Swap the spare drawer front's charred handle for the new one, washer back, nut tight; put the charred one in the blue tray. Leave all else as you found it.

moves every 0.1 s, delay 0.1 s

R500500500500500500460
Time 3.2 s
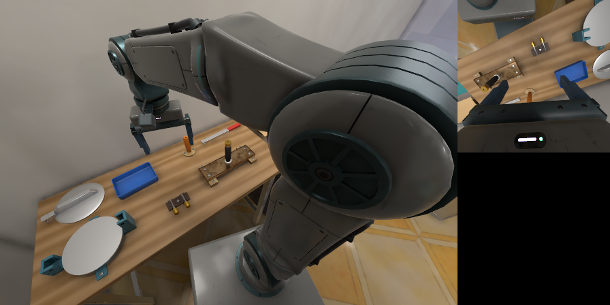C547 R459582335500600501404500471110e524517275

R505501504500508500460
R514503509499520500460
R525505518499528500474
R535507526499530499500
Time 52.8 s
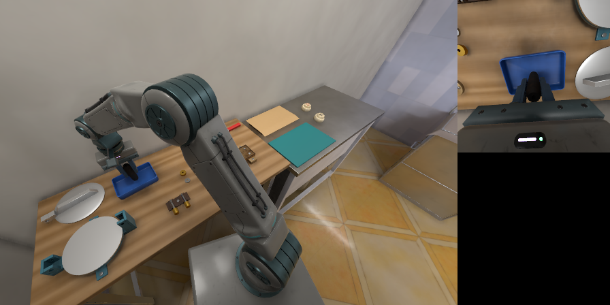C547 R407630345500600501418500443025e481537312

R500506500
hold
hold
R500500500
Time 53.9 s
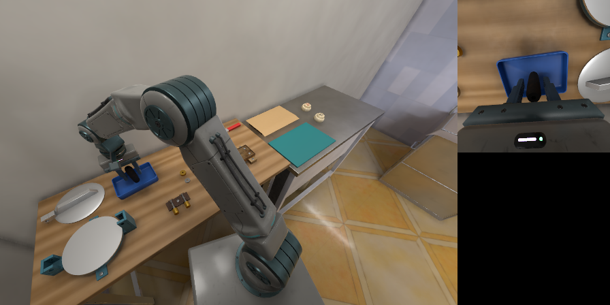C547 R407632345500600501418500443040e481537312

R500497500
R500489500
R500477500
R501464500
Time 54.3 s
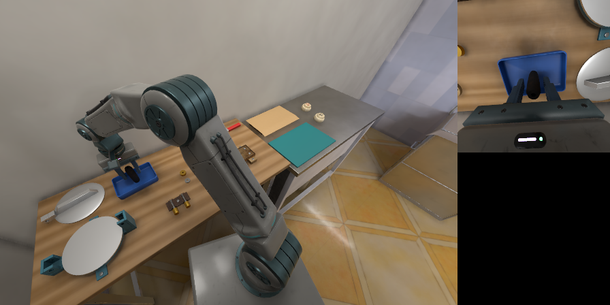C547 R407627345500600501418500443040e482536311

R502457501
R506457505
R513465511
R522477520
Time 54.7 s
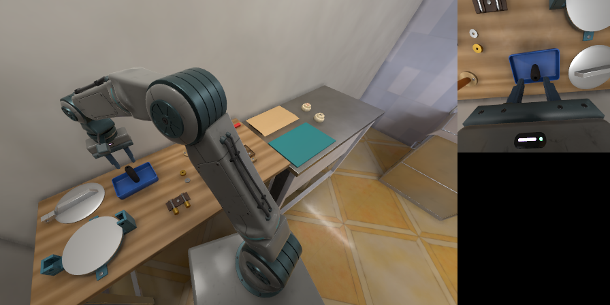C547 R410610347500600501418500443040e487532308

R531488527
R537496532
R540499534
R541500534
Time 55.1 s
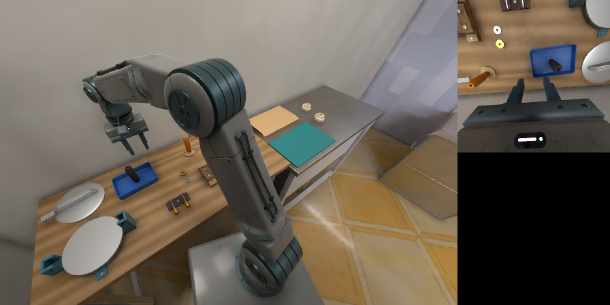C547 R424607359500600501418500443040e495529310

R540500535
R540500535
R540500535
R540500534
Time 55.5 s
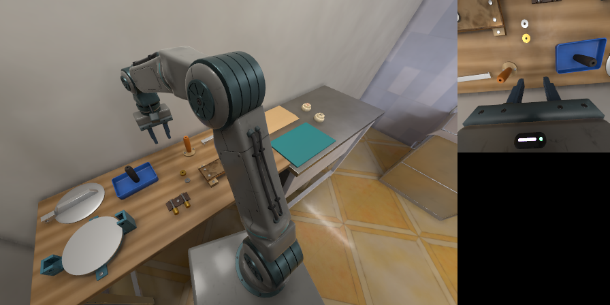C547 R441607374500600500418500443040e501528313

R537501531
R530504525
R521508518
R511512510
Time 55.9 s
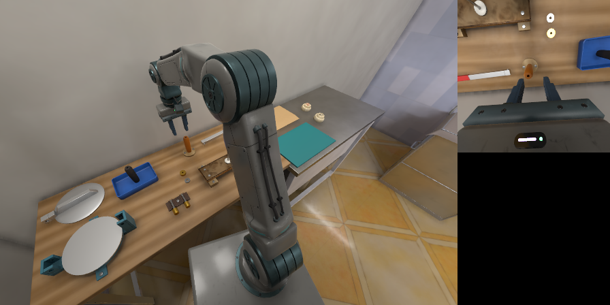C547 R454609384500600500418500443040e505529316

R505512504
R501507501500500500500
hold
hold
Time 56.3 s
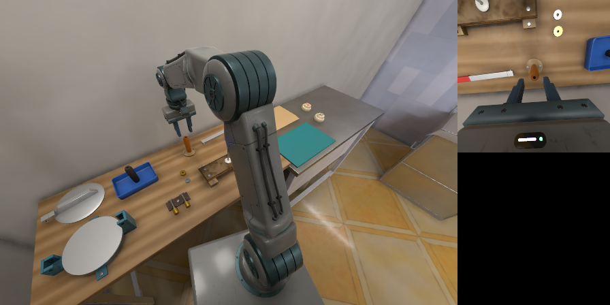C547 R455612386500600500418500443040e505529317

hold
R499508500
R499516500
R499524500
R500528500
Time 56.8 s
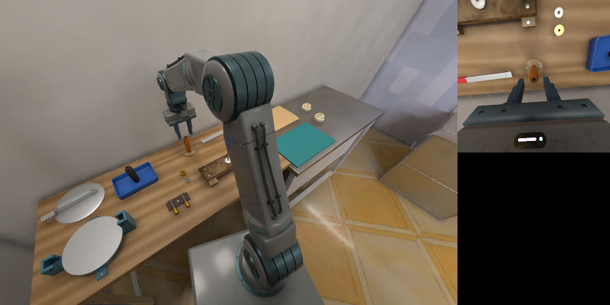C547 R455618386500600500418500443040e504531319

R500529500
R500527500
R500520500
R500513500
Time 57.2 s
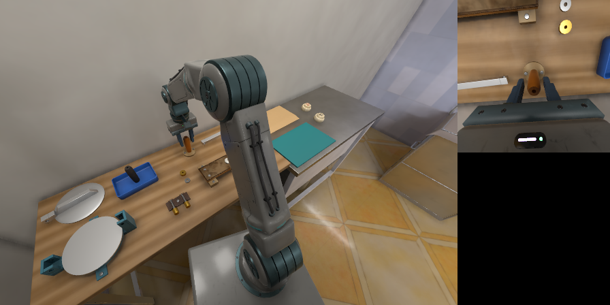C547 R455629386500600500418500443040e502533322

R500506500
R500502500
hold
R500500500500500500460
hold
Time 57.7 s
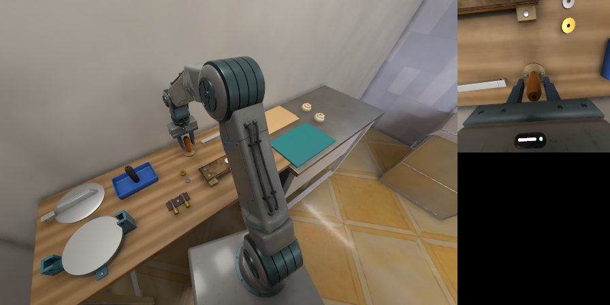C547 R455630386500600500418500443040e502533322

hold
hold
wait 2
R500489500
R500477500
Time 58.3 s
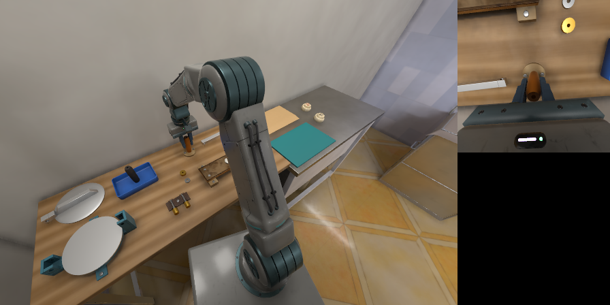C547 R455630386500600500418500443025e502533322

R501467500
R502462499
R505453498
R510447496
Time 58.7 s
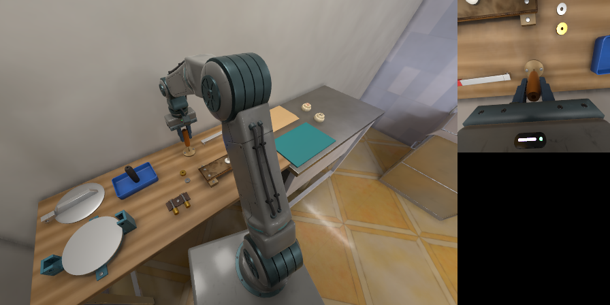C547 R455616385500600500418500443025e505529317

R520448492
R528453488
R538462484
R544471481
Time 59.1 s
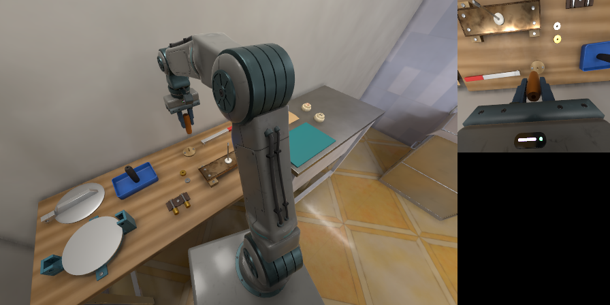C547 R464595382500600501418500443025e513523306

R549482478
R551489477
R552495477
R550499479
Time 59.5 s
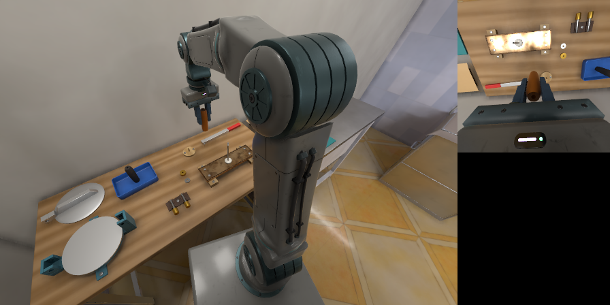C547 R484588373500600501418500443025e521518291

R541505483
R529510487
R516515493
R506516497
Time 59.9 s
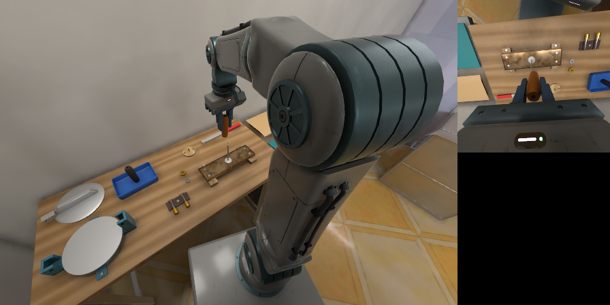C547 R500591366500600500418500443025e525517283

R501516500
R500514500
R500513500
R500514500
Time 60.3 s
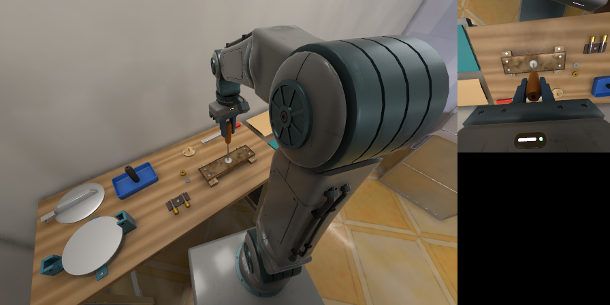C547 R501598366500600500418500443025e525517284

R500522500
R500531500
R500537500
R500539500
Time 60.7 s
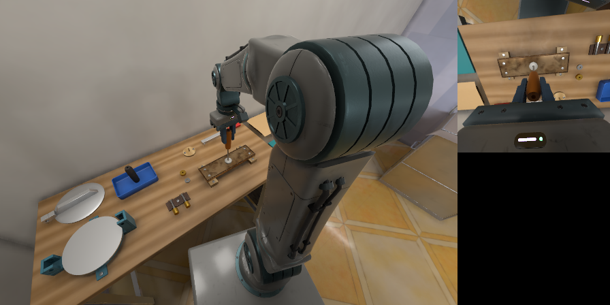C547 R501608366500600500418500443025e524518288

R501534499
R501527499
R500519499
R500513500
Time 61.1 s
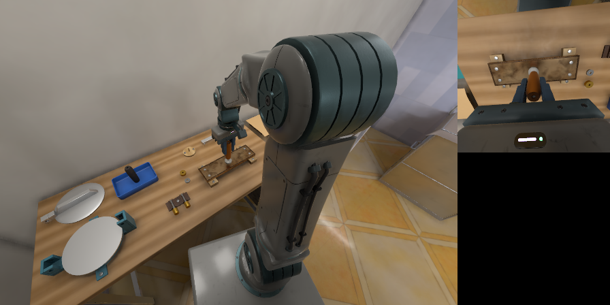C547 R501621366500600500418500443025e522519293

R500506500
hold
hold
R500500500
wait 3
R500500500500500500515
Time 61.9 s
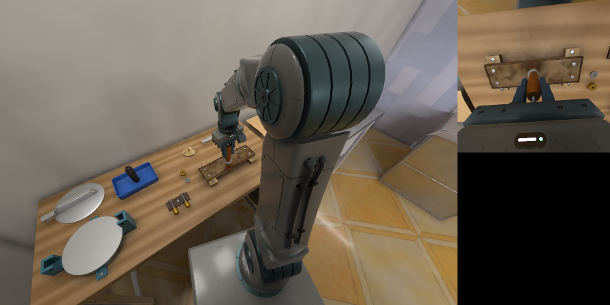C547 R500623366500600500418500443025e522519294

hold
hold
hold
R500496500
R500487500
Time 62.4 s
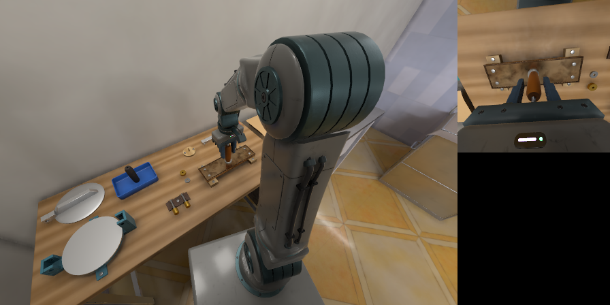C547 R500623366500600500418500443040e522519293

R501475500
R501462500
R499456499
R496459499
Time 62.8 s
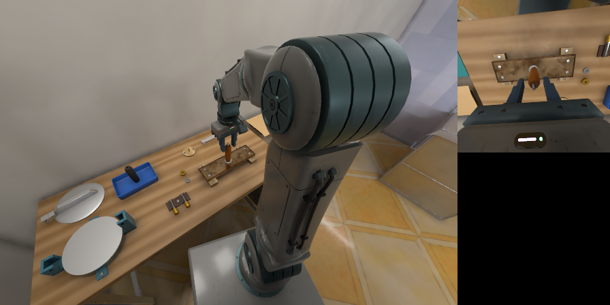C547 R501609366500600501418501443040e524518287

R490469496
R480483491
R468493485
R458499480
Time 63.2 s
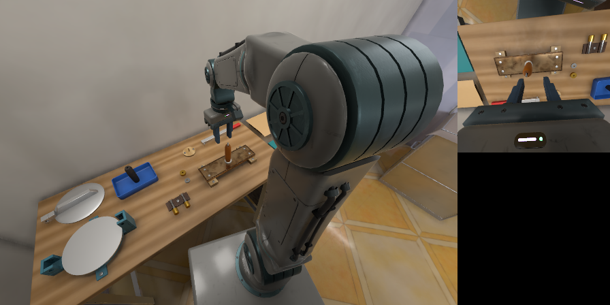C547 R493600362500600501418501443040e524517283

R453504477
R452511476
R454518478
R458527480
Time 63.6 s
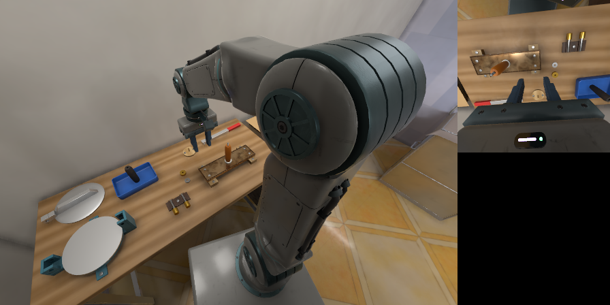C547 R473604353501600500418501443040e521518284

R464535483
R472543486
R480547490
R487547493
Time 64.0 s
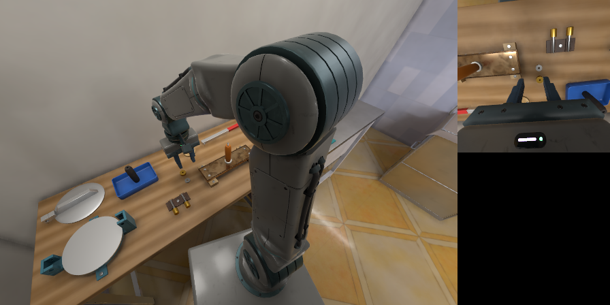C547 R461621347500600500418500443040e515519293

R493542496
R497530498
R499518500
R500508500
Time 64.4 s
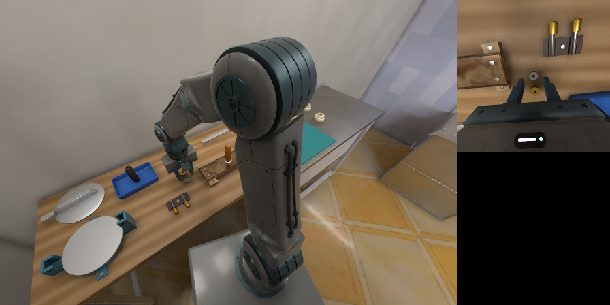C547 R458635346500600500418500443040e510522300

hold
hold
hold
R500507501
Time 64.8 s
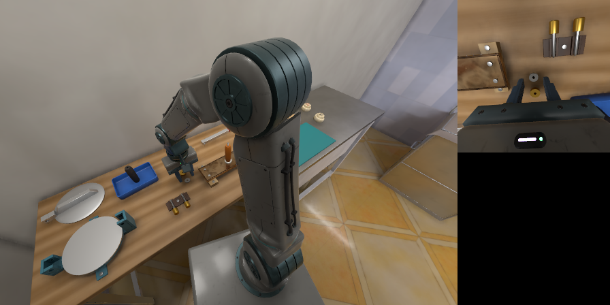C547 R459635346500600500418500443040e510522300

R500514501
R500516500
R500512500
R501507500
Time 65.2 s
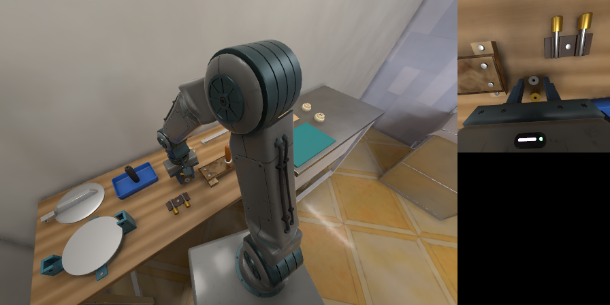C547 R458641346500600500418500443040e508523303

hold
hold
R500499500500500500460
hold
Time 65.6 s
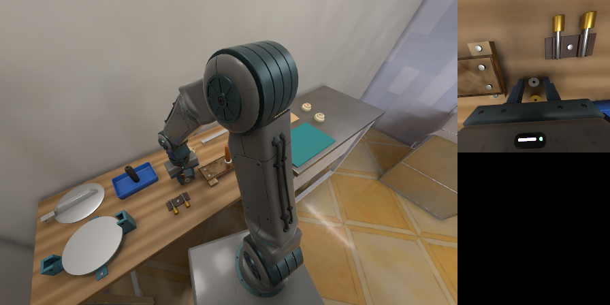C547 R459642346500600500418500443021e508523304

hold
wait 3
R500490500
R501479500
R502465501
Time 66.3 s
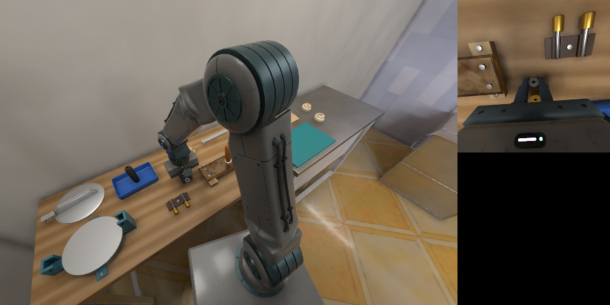C547 R459639346500600500418500443020e510522301

R504456502
R508450504
R513450506
R520453510
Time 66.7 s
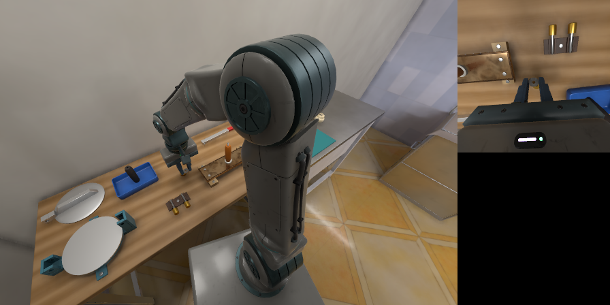C547 R461620347500600501418500443020e516519291

R526457513
R533463517
R538469519
R543477521
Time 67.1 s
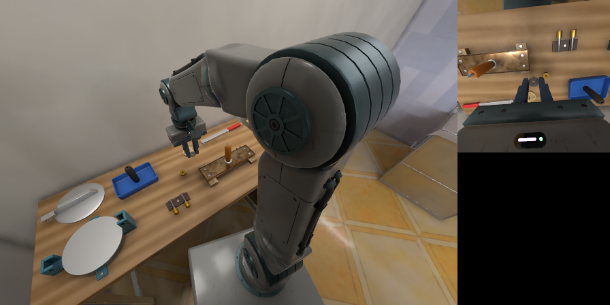C547 R473603353500600500418500443020e522517284

R546485522
R546491522
R543497521
R535504516
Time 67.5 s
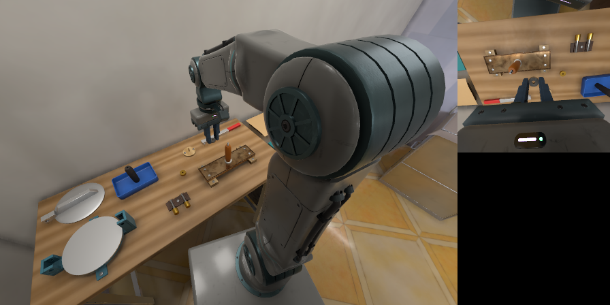C547 R492597361500600500418500443020e524517283

R525511511
R513515506
R505515502500500500500
R501514500
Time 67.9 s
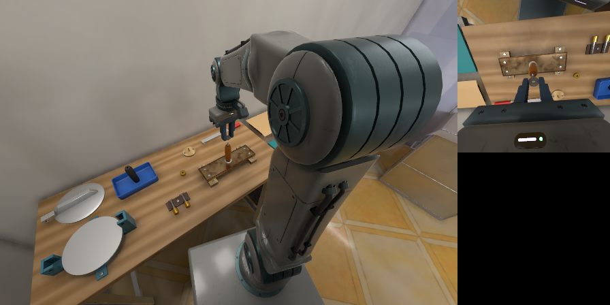C547 R501602366500600500418500443020e524518285

R500513500
R499512500
R499512500
R500511500
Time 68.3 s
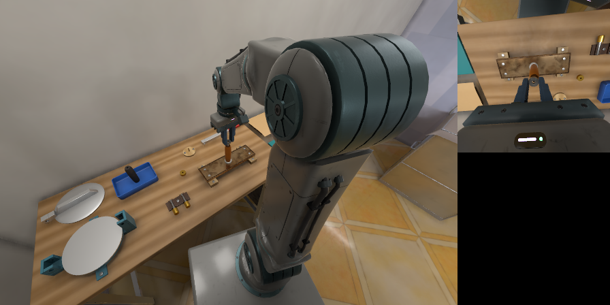C547 R501607366500600500418500443020e524518287

R500509500
R500505500
hold
hold
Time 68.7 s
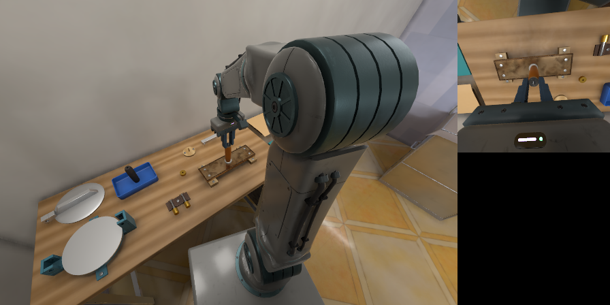C547 R501610366500600500418500443020e524518288

R500501500500500500519
hold
hold
hold
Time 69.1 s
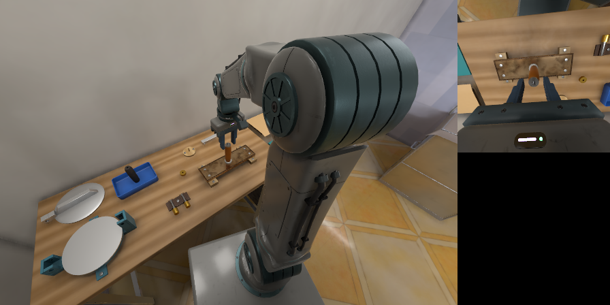C547 R501610366500600500418500443039e524518288

R500494500
R500485500
R498478499
R493476498
R482481496
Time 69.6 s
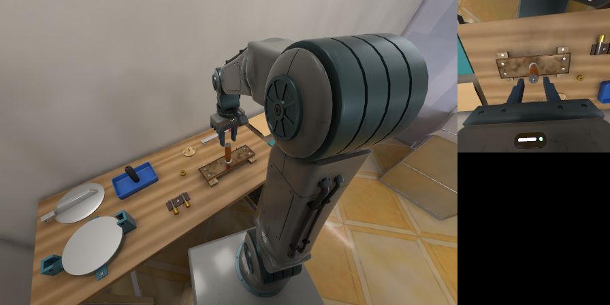C547 R500604365500600500418500443039e524518285

R469489493
R459497490
R452501488
R449505487
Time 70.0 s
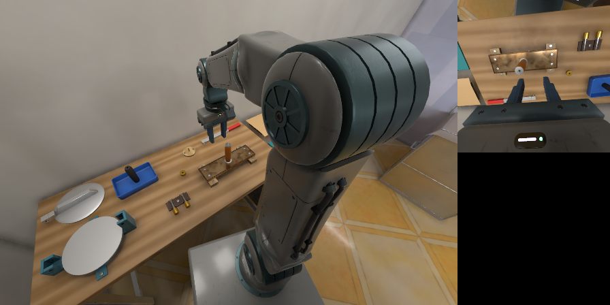C547 R486600362500600500418500443039e522518286

R448509487
R451517488
R455526489
R462535491
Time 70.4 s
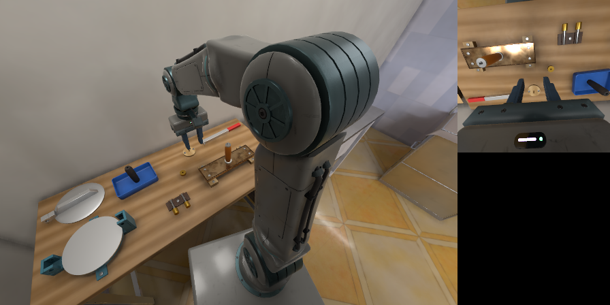C547 R466605357500600500418500443039e516519293

R470542492
R480546495
R488546496500500500500
R494538498
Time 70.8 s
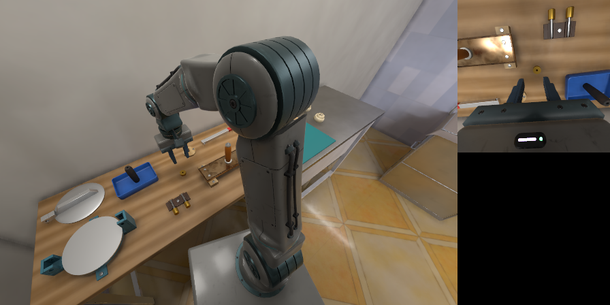C547 R454623354500600500418500443039e509523302

R498527499
R500515500
R500506500
hold
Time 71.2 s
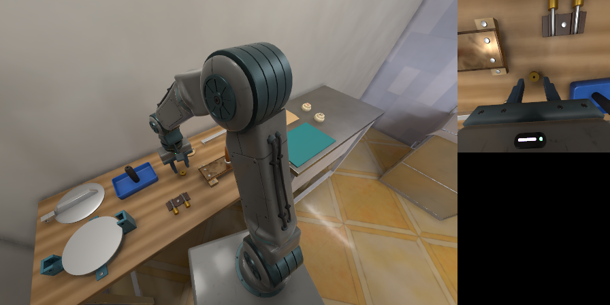C547 R453633354500600500418500443039e506524306

hold
R500506500
R500512500
R500516500
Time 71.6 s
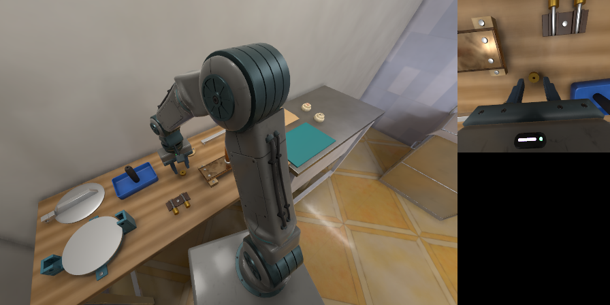C547 R453636354500600500418500443039e506525307

R500515500
R500512500
R500509500
hold
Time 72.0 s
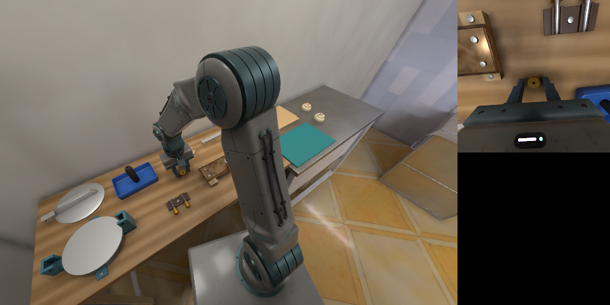C547 R453641354500600500418500443039e504526309

R500501500
R500500500
R500500500500500500460
hold
hold
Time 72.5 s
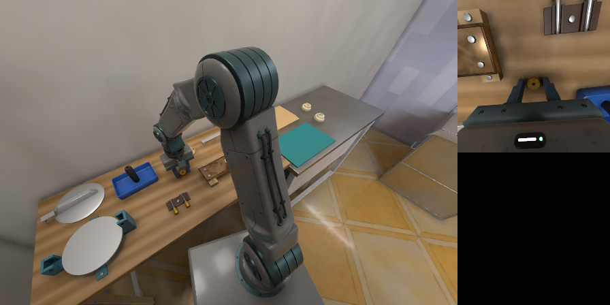C547 R453641354500600500418500443023e504526309

hold
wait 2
R500490500
R500478500500497500500
R502464501500480501500
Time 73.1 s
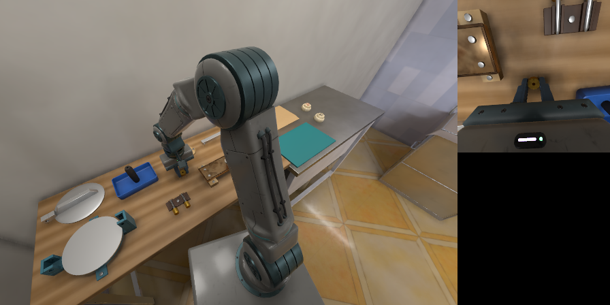C547 R453639354500600500418500442023e505525307

R504456501500461501500
R509450503500452500500
R514448504500450500500
R522450506499449500500
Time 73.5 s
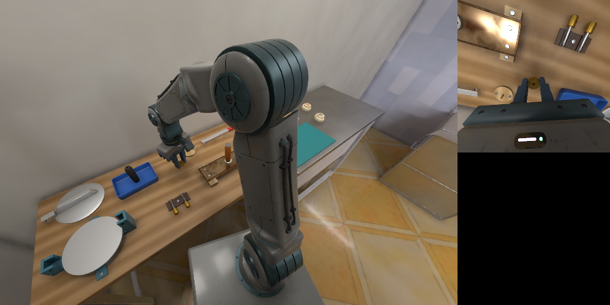C547 R455620355500600501459500409023e513521299

R530455507499449500500
R538463509500449500500
R544471511500449500500
R549479512500450500500
